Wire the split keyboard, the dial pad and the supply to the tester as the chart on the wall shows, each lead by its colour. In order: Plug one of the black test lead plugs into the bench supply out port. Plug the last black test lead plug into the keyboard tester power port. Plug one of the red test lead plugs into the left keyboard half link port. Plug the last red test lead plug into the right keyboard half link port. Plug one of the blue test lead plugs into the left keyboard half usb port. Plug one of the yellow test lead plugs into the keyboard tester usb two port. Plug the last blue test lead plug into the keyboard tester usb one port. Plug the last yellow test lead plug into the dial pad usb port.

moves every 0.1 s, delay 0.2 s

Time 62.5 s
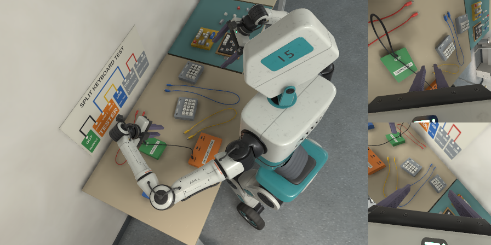C560 R507743474443582509480476595128e594734500 L429776397537581544561442554028e447736307

R536531548509504485500e529494499 L451507546523517529500
R535528546508504486500 L450513545522517530500
R532520540507503489500 L451520543520516530500
R525514530505502492500 L455528538517514528500
R514507515503501495500 L468533530512510521500
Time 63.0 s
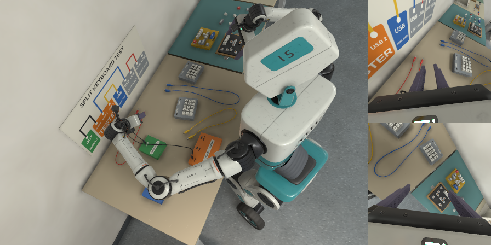C560 R526759500467591527478465591128e612732500 L403779421515570570596473507028e444742317

R504502504 L482534521507506513500
L492525513503502506500
L498516507
L500508504
L500505502
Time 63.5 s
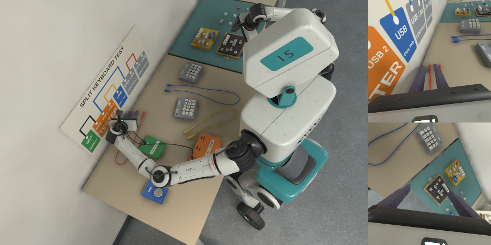C560 R531762506473591530477463590128e616732499 L391793434507561579600500491028e443752331

R500500500
hold
hold
L500503503
L501506506500501500500
L501509509
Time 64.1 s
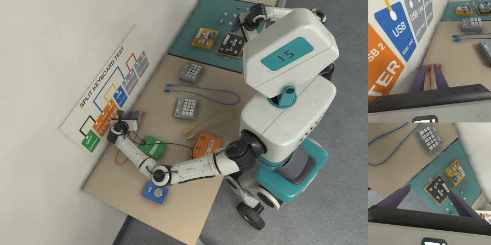C560 R531762506473591530477463590128e616732499 L391795434507561579600500491028e443753332

L500511510500501500500
L500511509
L500509507
L500506504
L501504502
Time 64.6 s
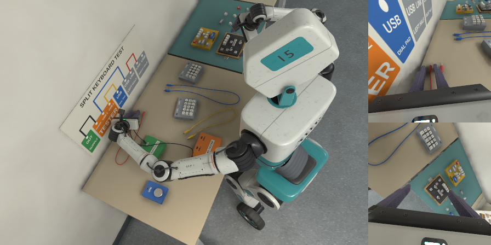C560 R531762506473591530477463590128e616732499 L391800439508561579599500490028e443755338

L500503501
L500501500
hold
L500501500500500500472
hold
hold
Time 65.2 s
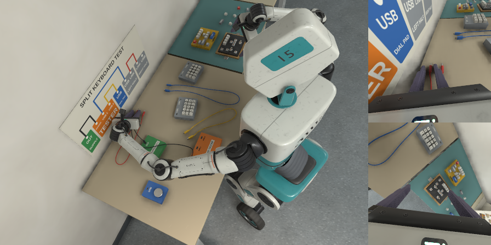C560 R531762506473591530477463590128e616732499 L391802440508561579599500490028e444755339

hold
hold
hold
hold
hold
L502484500499501502500
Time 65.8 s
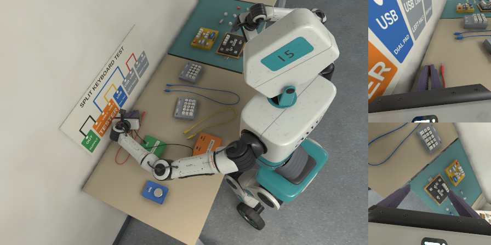C560 R531762506473591530477463590128e616732499 L391802440508561579599500490008e444755339

L504468500497502507500
L509459500491507517500
L516461501485512527500e492467490
L520468502482515531500
L523475501482517530500
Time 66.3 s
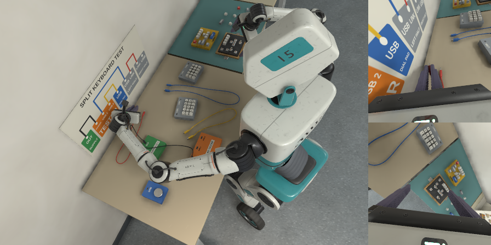C560 R531762506473591530477463590128e616732499 L394788440501570572597517482008e442749335

L526481502482519529500
L529484503481520528500
L533486504481521526500
L535488505481523525500
L537492506480525524500
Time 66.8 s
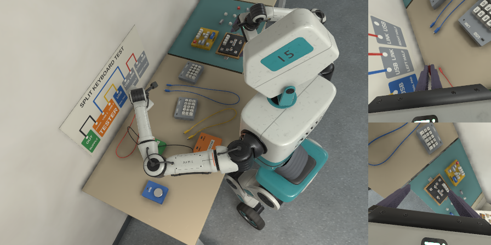C560 R531762506473591530477463590128e616732499 L409776441477585548563550440008e440736336

L538494507480526523500
L540496507481527521500
L542498508482528519500
L543503509483529519500
L543508509483530518500
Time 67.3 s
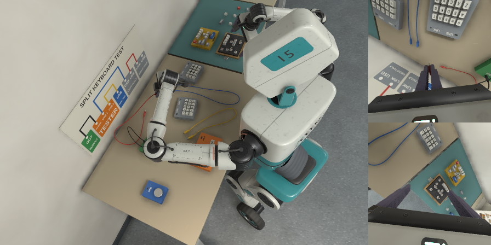C560 R531762506473591530477463590128e616732499 L427773445460585533509539409008e440729350

L542517509485531517500
L538525509487530515500
L526530507492520509500
L513528504497508504500
L505521501
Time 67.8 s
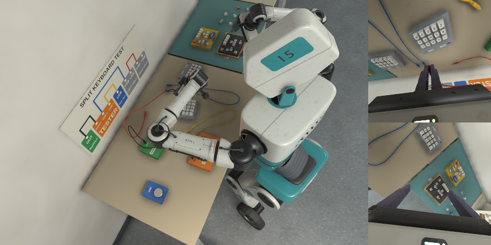C560 R531762506473591530477463590128e616732499 L450779450450580534449504414008e443726363

L502512500
L500507500
L500504500
hold
L500500500
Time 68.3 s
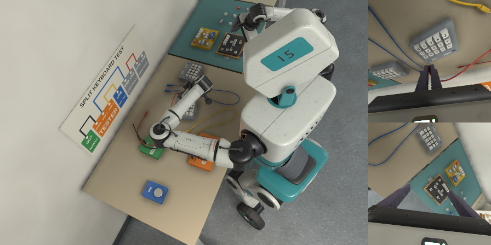C560 R531762506473591530477463590128e616732499 L453789451449579535443500418008e444730366

hold
hold
hold
hold
hold
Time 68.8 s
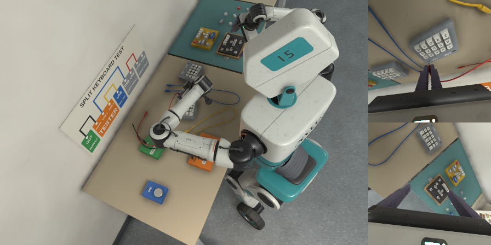C560 R531762506473591530477463590128e616732499 L453790451449579535443500418008e444731366

hold
hold
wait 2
L500501500
L500503499500501500500
L500504499
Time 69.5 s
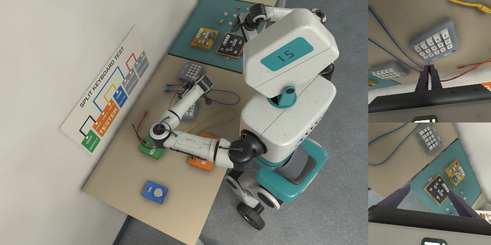C560 R531762506473591530477463590128e616732499 L453790451449579535443500418008e444731366

L500505499
L501505500
L501505500
L501507500
L500510499499500499500
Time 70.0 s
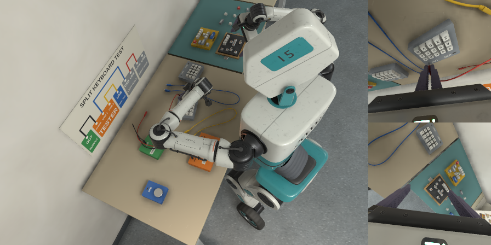C560 R531762506473591530477463590128e616732499 L453792450450579536442500419008e444732365

hold
L500505499
hold
hold
hold
L500507499
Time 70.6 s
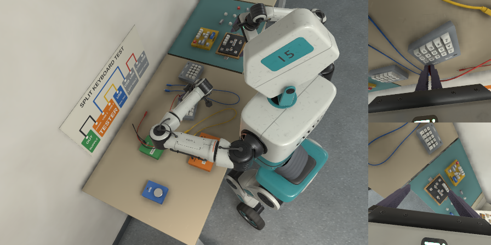C560 R531762506473591530477463590128e616732499 L454794450450579536442500419008e444733365

L500511499498500499500
L500515498497500498500
L500517497
L500516497497500497500
L500518496
hold
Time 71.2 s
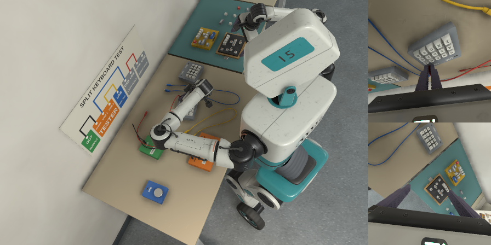C560 R532762506473591530477463590128e616732499 L454795450449578536442500419008e444734366

L500517497
L500511498497499497500
L500504499499499498500
L499501499499500499500
L499498500
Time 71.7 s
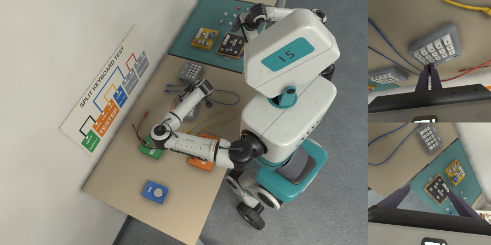C560 R531762506473591530477463590128e616732499 L454795450449578536442500418008e444734366

L499498500500500500500
hold
hold
L500500500500500500500
hold
hold
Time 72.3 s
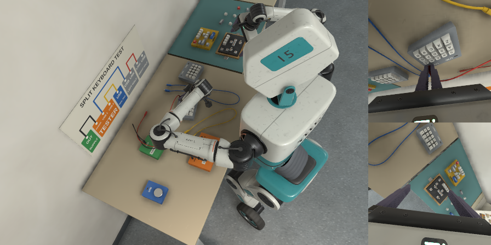C560 R531762506473591530477463590128e616732499 L453795450450579536442500419008e444733365

hold
L500500500500500500513
hold
hold
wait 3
L501499499
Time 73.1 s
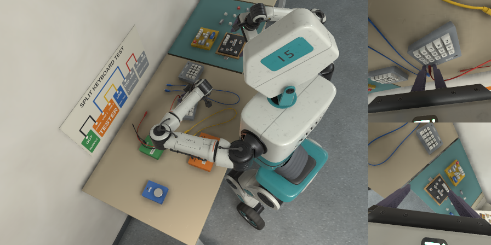C560 R531762506473591530477463590128e616732499 L453795450450579536442500419021e444733365

L504487495501499500500
L507472490502496499500
L499464484506487494500
L485462479512476488504
L471471478515471482500
L462482481516471479500
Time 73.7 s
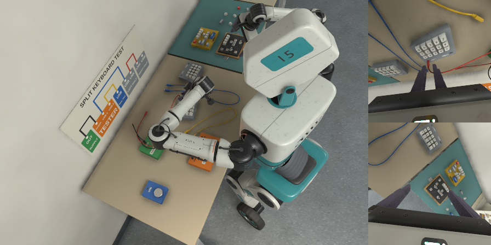C560 R531762506473591530477463590128e616732499 L455784446450579535449506414021e443729363

L456492484516471477500
L455497486516473476500
L455500487515475474500
L457502488514476472500
L460504490512477471500
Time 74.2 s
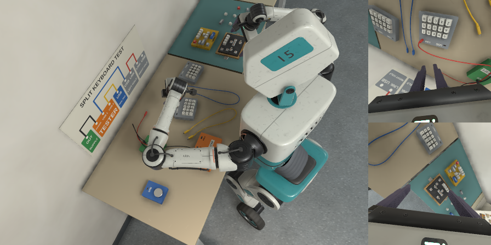C560 R531762506473591530477463590128e616732499 L434775436464586536510542410025e439731341

L462506491511478470500
L465509493510480468500
L468512494509481467500
L473517498507484467500
L479521501505486468500
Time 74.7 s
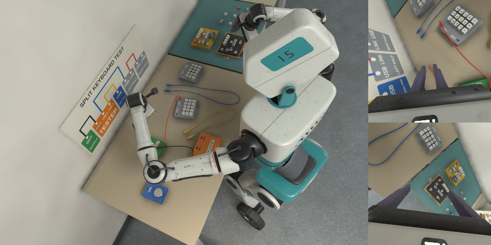C560 R531762506473591530477463590128e616732499 L415777431493588546564539434025e440736330

L485525503503489475500
L491528506502494487500
L497525506500498496500
L499516504
L500509502
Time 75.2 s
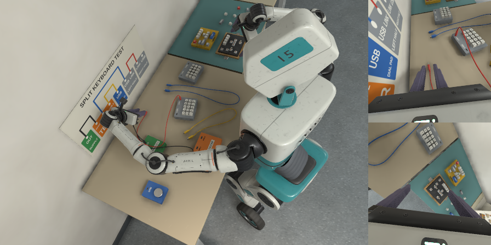C560 R531762506473591530477463590128e616732499 L403788431527577558590501457025e440743342

L500505501
L500502501
L500501501
hold
hold
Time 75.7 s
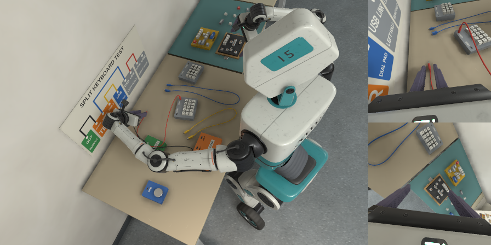C560 R531762506473591530477463590128e616732499 L403795433528577558590500457025e441745344

hold
L500503502500498500500
L501507504500497500500
L502511506500497500500
L502513508500496500500
L502511507
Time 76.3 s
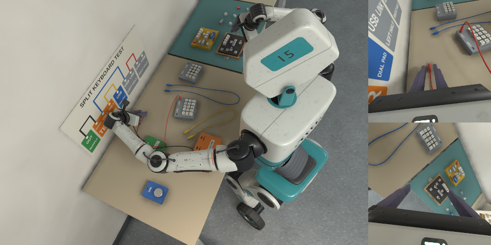C560 R531762506473591530477463590128e616732499 L403796433526577559591500459025e441746343

L502509504
L501507503500499500500
L500505502
L500502501
hold
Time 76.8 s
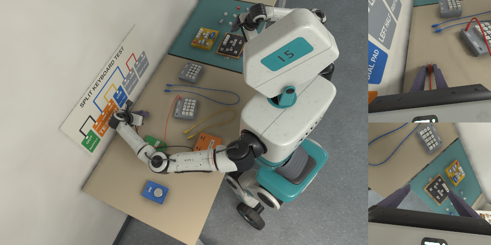C560 R531762506473591530477463590128e616732499 L404802437524577560593500463025e442748344

L500501500500500500475
hold
hold
hold
hold
hold
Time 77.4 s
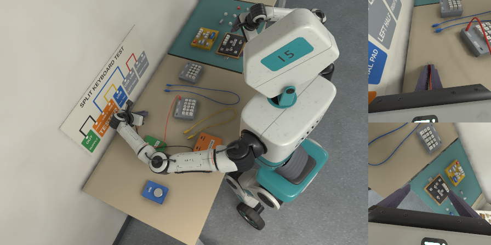C560 R531762506473591530477463590128e616732499 L404802437523577560593500463009e442748344

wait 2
L498497499500500501500
L496493497499500503500
L494484495497499505500
L491478492496499507500
L487474486494500511500
L483472480493500514500
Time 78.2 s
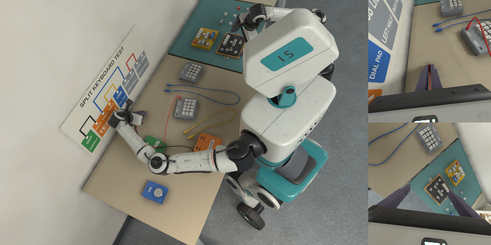C560 R531762506473591530477463590128e616732499 L403799436520579558593503464008e441746342

L477469473491500518500
L474469467490501522500
L474470463488503523500
L477471459487504522500
L481473455487506520500
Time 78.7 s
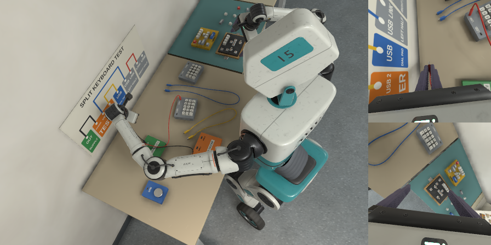C560 R531762506473591530477463590128e616732499 L393785425498588547590522463008e440736333

L486475452486508519500
L495477452485510516500
L506479454485512513500
L519481458486514510500
L530483463487516507500
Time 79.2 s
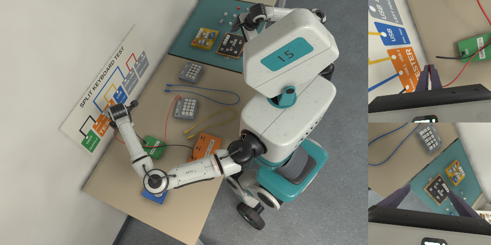C560 R531762506473591530477463590128e616732499 L384768398464590525569544442008e442729318

L538486473488517504500
L544489484489518503500
L549492498490520502500
L551495510492520501500
L549498520493519501500e496493510
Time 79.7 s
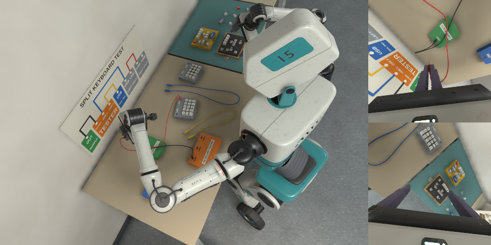C560 R531762506473591530477463590128e616732499 L401760381457589517541535416008e449727303

L545500529494518502500
L539503537496516503500
L534506542497514504500
L530506543497513504500
L528505540497512504500
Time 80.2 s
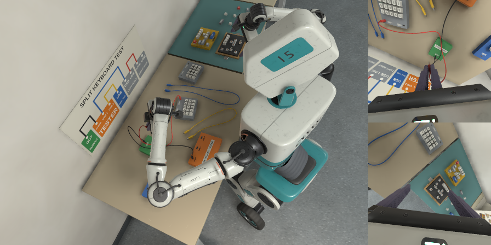C560 R531762506473591530477463590128e616732499 L425759393458589520508525403008e446725310

L521505530498509503500
L513503519499506502500
L507501509500503501500
hold
hold
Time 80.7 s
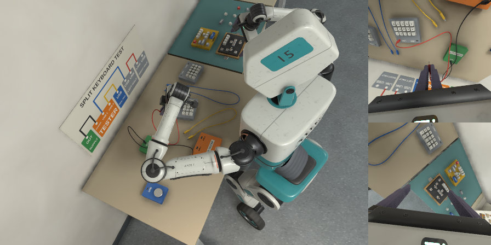C560 R531762506473591530477463590128e616732499 L438761411456587523488520403008e440723328

hold
hold
L494502507500501502500
L487505515500502503500
L479509525500504505500
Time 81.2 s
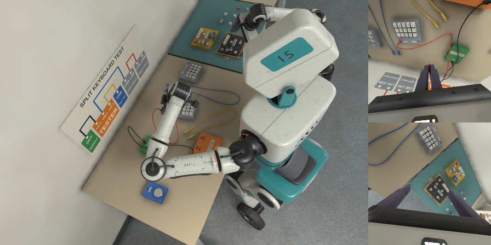C560 R531762506473591530477463590128e616732499 L438761412456587524487520403008e440723329

L471511533500506507500
L467512539500507509500
L465512542499507510500
L469512544499507510500
L475511547500508510500e502504530
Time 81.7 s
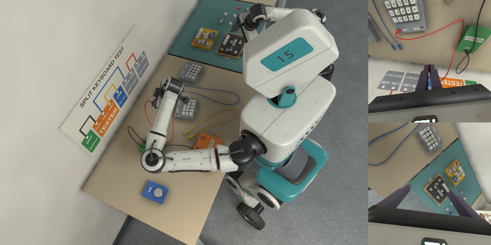C560 R531762506473591530477463590128e616732499 L424767428449581527476516404008e439726337

L484510550500508511500e505501537
L492509553499507511500e508501542
L498507556499507511500e512504547
L501506556499507510500
L506507553499506509500
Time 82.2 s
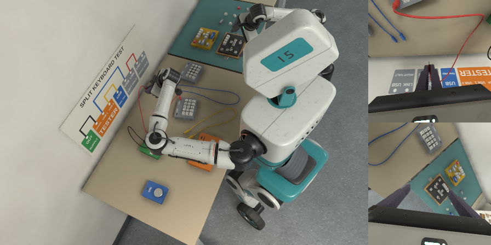C560 R531762506473591530477463590128e616733499 L413772452439573531462508408008e441728357

L512506550499504507500
L521505546500503504500
L529505542500502502500
L533505536
L536505530
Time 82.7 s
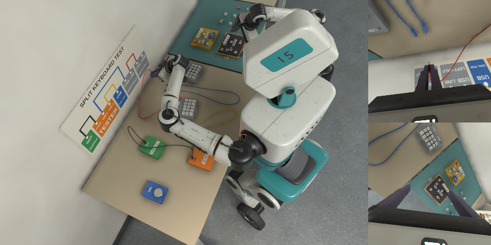C560 R531762506473591530477463590128e616733499 L418776480433565535454500411008e452730382

L538504519
L540505508
L540506500
L538507495
L531509495
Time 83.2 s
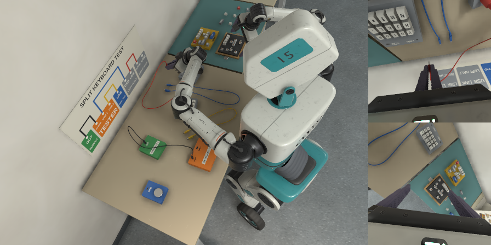C560 R531762506473591530477463590128e616733499 L440779493432564536453500412008e465731397

L523513496e505510503
L514516498
L507517498
L503514499
L501509500
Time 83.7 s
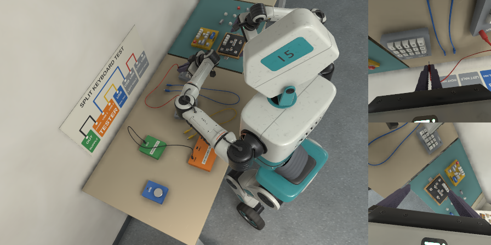C560 R531762506473591530477463590128e616732499 L453785492432564536453500412008e468735399

L500504500
hold
hold
L501503500
L502505500
L502506500
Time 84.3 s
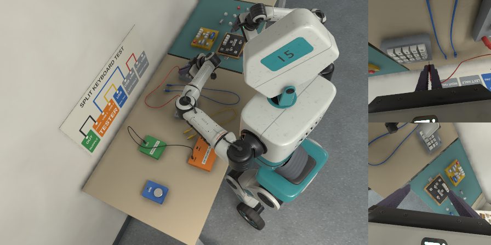C560 R531762506473591530477463590128e616732499 L454789491432564536453500412008e468737399

L501505500
L500505500
L500505500
L500508499
L500509499499500499500
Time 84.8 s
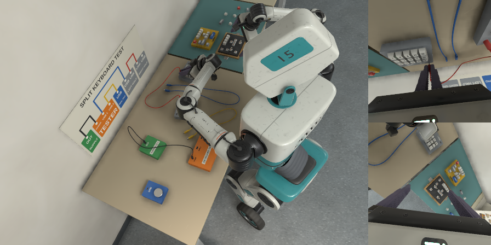C560 R531762506473591530477463590128e616732499 L454791492432564536453500412008e469738400

L500508499
hold
hold
L500509499
L500513498498499498500
L500517498
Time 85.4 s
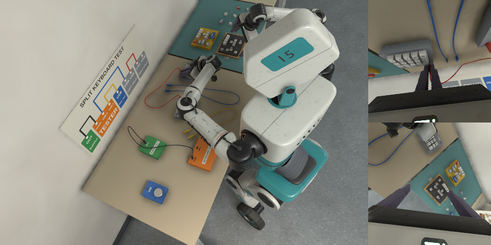C560 R531762506473591530477463590128e616732499 L454793492432564536453500412008e469739400

L501520498497500496500
L501519497
L501519497
hold
L501518497
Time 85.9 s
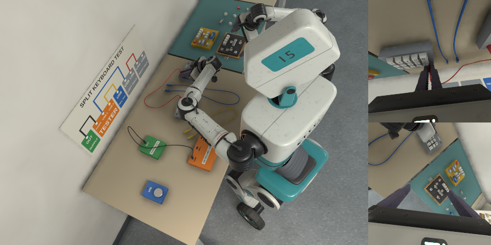C560 R532761506473591531477463590128e616732499 L454795492432564536453500412008e469740400

L501512498497500497500
L500505499498500498500
L500501499499500498500
L500499499
L500498499
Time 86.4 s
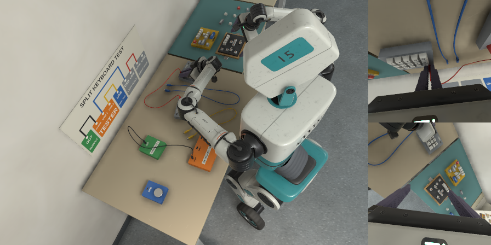C560 R531762506473591530477463590128e616732499 L454795492432564536453500412008e469740400

L500498499500499500500
hold
hold
L500500500500500500500
hold
hold
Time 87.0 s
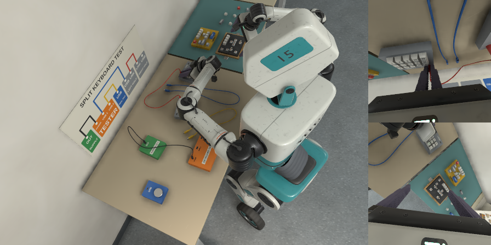C560 R531762506473591530477463590128e616732499 L454795491432565536454500411008e469740400

hold
L500500500500500500513
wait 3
L501499500
L507490496
L515477491501500498500
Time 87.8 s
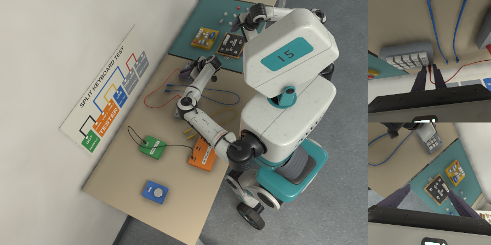C560 R531762506473591530477463590128e616732499 L454795491432565536454500411021e469739400

L516465486502499488500
L512458483502498477500
L491468482499493475500
L467486481493486479500
L457513486489483490500
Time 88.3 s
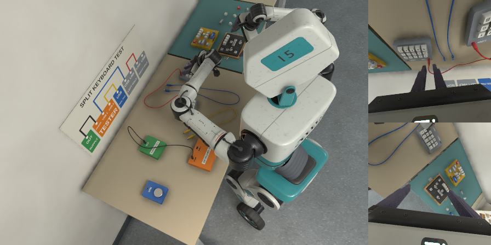C560 R531762506473591530477463590128e616732499 L460781486444574537456511411021e463732395

L460534491488485503500
L473538495491491507500
L484530499
L492520501
L496512501
